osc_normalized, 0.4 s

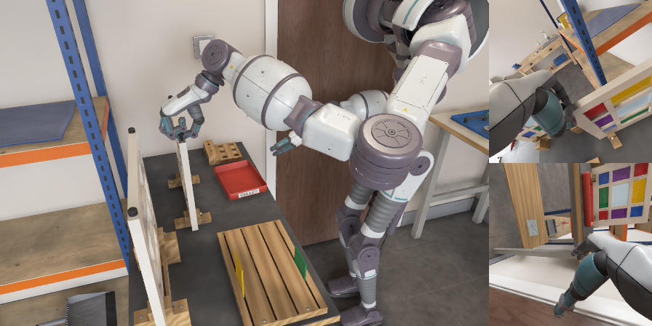R 299 -270 -20, 37 -63 -69, 86 52 -1, 119, tips 21 -14 152, 30 130 154, 6 130 154. L 717 213 307, 5 0 -100, -99 -13 -5, 0, tips 26 -50 131, 28 -64 132, 9 -55 79. Base. Camera 642 1110 774, -9 -85 -53, -99 13 -4

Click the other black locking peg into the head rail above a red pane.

[0.000, 0.000, 0.000, 0.000, 0.000, 0.000, -1.00, 0.000, 0.000, 0.000, 0.000, 0.000, 0.000, 0.000, 0.000, 0.000, 0.004, -0.002, 0.038, 0.000, 0.000, 0.000, 0.99, 0.002, -0.011, -0.006, 0.001, 0.008, -0.002, 0.000, 0.000, 0.000, 0.000, 0.000, 0.000]
